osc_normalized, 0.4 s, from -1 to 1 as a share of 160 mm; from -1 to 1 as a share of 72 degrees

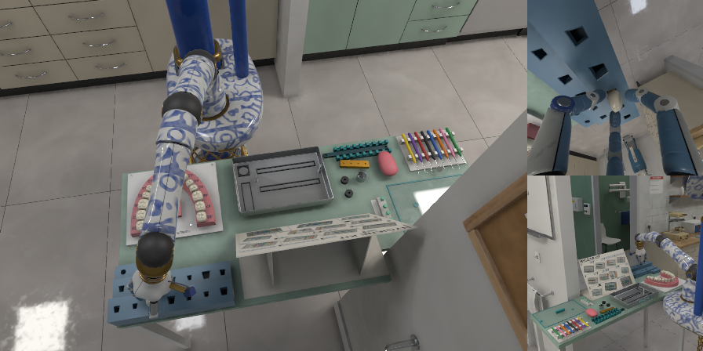R 707 -226 95, 15 -30 -94, 52 -79 34, 33, tips 0 -25 147, 22 13 146, -21 12 147. Base. Camera 936 14 1030, -48 11 -87, 21 98 0

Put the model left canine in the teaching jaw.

[0.001, 0.000, 0.003, 0.000, 0.000, 0.000, 0.71, 0.000, 0.044, 0.000, -0.037, -0.015, 0.000, 0.035, -0.020, -0.003, 0.000, 0.000, 0.000]
